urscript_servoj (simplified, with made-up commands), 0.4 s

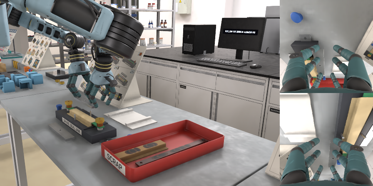R joints 61 23 -87 93 -112 69 69, 431 11 931, 1 25 -97, -100 0 -1, 33, tips 19 -24 131, 19 25 131, -19 24 131, -19 -24 131. L joints 72 51 -99 104 -99 59 53, 431 151 930, 0 -24 -97, 100 -1 0, 33, tips 19 25 131, 19 -25 131, -19 -25 131, -19 24 131. Torso joints 831. Base. Camera -53 -843 1232, 60 75 -27, 78 -62 0
right: servoj([1.0698, 0.4097, -1.5179, 1.6207, -1.9601, 1.2025, 1.2072])
right: rq_move(180)
right: set_thumb([0.019, -0.024, 0.131])
right: set_index([0.019, 0.025, 0.131])
right: set_middle([-0.019, 0.024, 0.131])
right: set_ring([-0.019, -0.024, 0.131])
left: servoj([1.2531, 0.8833, -1.7343, 1.8222, -1.7323, 1.0292, 0.9298])
left: rq_move(180)
left: set_thumb([0.019, 0.025, 0.131])
left: set_index([0.019, -0.025, 0.131])
left: set_middle([-0.019, -0.025, 0.131])
left: set_ring([-0.019, 0.024, 0.131])
set_torso([0.831])
set_base([0.000, 0.000, 0.0000])

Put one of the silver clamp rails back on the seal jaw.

right: servoj([1.0455, 0.6951, -1.5020, 1.8582, -1.9331, 1.1893, 1.1579])
right: rq_move(179)
right: set_ring([-0.019, -0.023, 0.131])
left: servoj([1.2471, 0.6957, -1.7322, 1.8594, -1.8294, 1.0563, 1.1852])
left: rq_move(181)
left: set_index([0.019, -0.024, 0.131])
left: set_middle([-0.019, -0.025, 0.130])
set_base([0.000, 0.000, 0.0001])
